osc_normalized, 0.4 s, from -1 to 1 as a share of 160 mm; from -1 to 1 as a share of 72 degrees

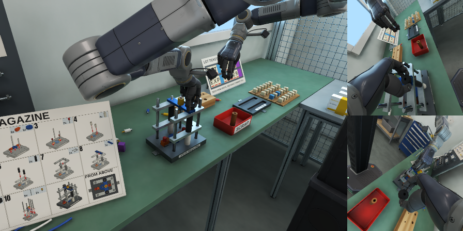R 408 -248 253, -1 0 -100, -24 97 0, 22, tips 14 29 124, 24 67 125, 6 65 124, -10 43 56, -22 42 50. L 381 -1 199, 0 0 -100, -37 93 0, 23, tips 15 -28 124, 24 -66 125, 5 -66 124, -9 -40 62, -21 -40 56. Base. Camera -126 557 608, 62 -58 -52, -66 -75 5

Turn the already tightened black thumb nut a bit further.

[-0.003, -0.001, 0.004, 0.000, 0.000, 0.000, 0.85, 0.000, 0.000, 0.000, 0.000, 0.000, 0.000, 0.000, 0.000, 0.000, 0.000, 0.000, 0.000, 0.000, 0.000, 0.000, 0.005, 0.002, 0.003, 0.001, -0.001, -0.429, 0.82, -0.008, 0.070, 0.032, 0.002, -0.034, 0.013, 0.005, -0.030, 0.018, 0.001, -0.003, -0.017, -0.003, -0.005, -0.015, 0.000, 0.000, 0.000]
